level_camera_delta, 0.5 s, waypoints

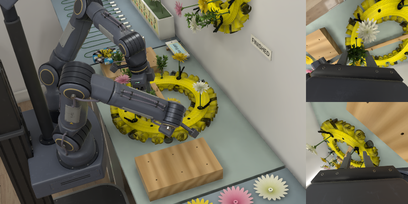R -34 1033 1207, -3 74 67, -57 54 -62, 37. L -115 958 1277, 13 99 -2, 17 -1 99, 49. Base. Camera 1136, -6 61 79, 99 10 0

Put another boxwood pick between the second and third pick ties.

R500500500 L500553501500500500495
